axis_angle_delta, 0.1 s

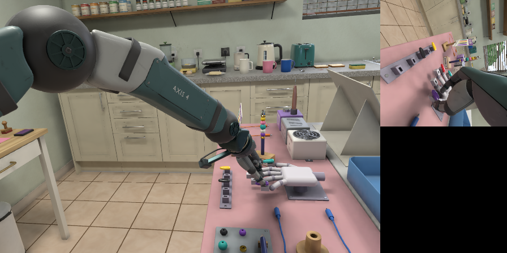R 671 -476 77, -2 -50 -87, 100 -6 1, 12, tips 15 28 124, 16 66 126, 6 43 72. Base. Camera 10 -402 452, 93 15 -32, 14 -99 -7

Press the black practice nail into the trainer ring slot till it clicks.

position: -2.6 4.2 0.2; rotation: -0.17 -0.39 0.91 1.2; gripper: 1.2; thumb: 0.0 0.0 0.0; index: 0.0 0.0 0.0; middle: 0.0 0.0 0.2
base: 0.0 0.0 0.0
